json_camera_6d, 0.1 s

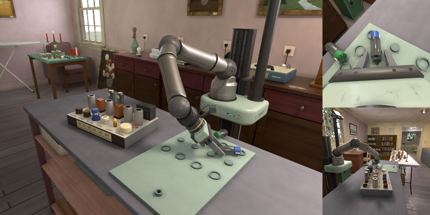R 217 154 783, 69 69 19, -11 37 -92, 46. Base. Camera 460, 2 -93 -37
{"arm": {"position": [0.217, 0.154, 0.783], "rotation": [0.712, -0.619, -0.332, -0.110, 0.369, -0.923], "gripper": 0.046}, "base": [0.000, 0.000, 0.000]}

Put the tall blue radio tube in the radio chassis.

{"arm": {"position": [0.217, 0.154, 0.783], "rotation": [0.712, -0.618, -0.332, -0.111, 0.368, -0.923], "gripper": 0.006}, "base": [0.000, 0.000, 0.000]}
